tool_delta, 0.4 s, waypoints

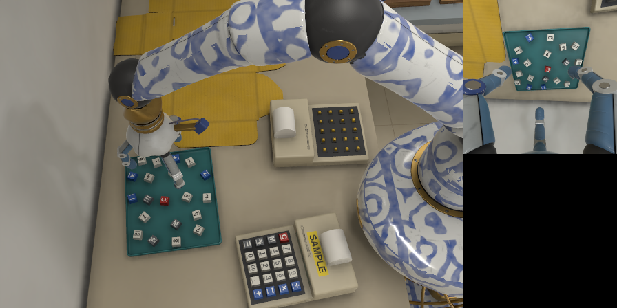R -172 829 436, 0 100 0, -43 0 -90, 103, tips 0 -60 147, 51 29 146, -51 29 146. Base. Camera 974, -4 88 48, 100 4 0

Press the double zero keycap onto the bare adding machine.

R496499508499500502501t500500500i500500500m500500500 B500500500
